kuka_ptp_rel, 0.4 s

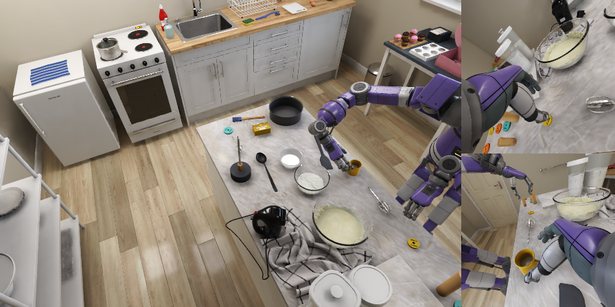R joints 69 72 -60 78 135 -85 -44, 375 -317 101, -57 41 -71, 59 81 0, 87, tips 15 -4 125, 21 98 126, 4 98 125, -12 99 122. L joints 102 31 -87 130 42 -103 90, 433 42 155, 7 11 -99, -100 2 -7, 54, tips 15 -12 124, 21 -81 126, 4 -81 125, -12 -82 122. Torso joints 467. Base. Camera 1323 168 1209, -34 -58 -73, -82 57 -7

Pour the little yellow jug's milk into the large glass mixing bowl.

R: PTP_REL {A1 0.10, A2 -0.92, A3 -0.16, A4 -1.13, A5 -0.32, A6 -0.44, A7 -0.31}
R: GRIP(87.1)
L: PTP_REL {A1 -7.58, A2 0.26, A3 -10.69, A4 4.60, A5 -14.10, A6 -1.78, A7 6.15}
